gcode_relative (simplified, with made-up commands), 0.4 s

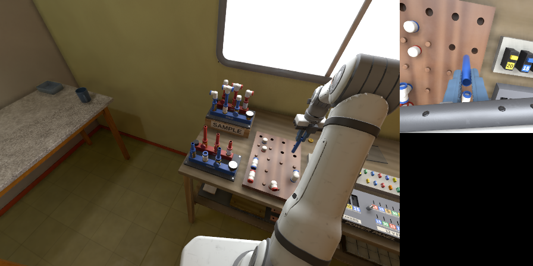R 594 -255 133, 0 0 -100, -6 -100 0, 14. Base. Camera 4 156 743, 69 5 -72, 8 -100 0

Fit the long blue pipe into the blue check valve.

G91 G1 X-12.8 Y84.8 Z29.9 A0.0 B0.0 C0.0 S0.0
